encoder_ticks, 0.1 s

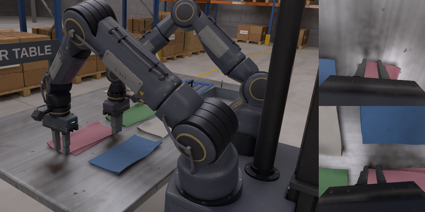R joints -20 56 -6 83 -19 49 24, 527 -61 23, 0 0 -100, -11 99 0, 20. L joints -3 53 0 79 -26 52 -67, 563 170 23, 0 0 -100, 100 5 0, 30. Torso joints 540. Base. Camera -159 743 491, 50 -80 -33, -84 -54 5
1819,2681,1977,2996,1830,2602,2317,20,2008,2649,2052,2950,1751,2640,1289,30,540,0,0,2048

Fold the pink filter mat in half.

1820,2684,1977,2997,1829,2598,2317,20,2010,2652,2051,2950,1751,2637,1289,30,540,0,0,2048
